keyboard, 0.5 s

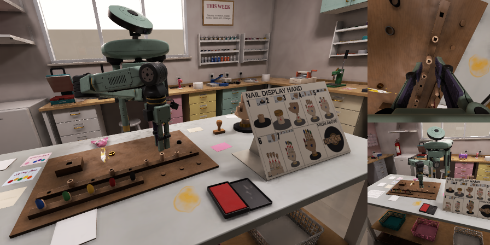R -99 277 565, -1 100 3, 64 3 -77, 30. Base. Camera 378, -2 34 94, 100 6 0

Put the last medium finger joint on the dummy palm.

> a1 f5
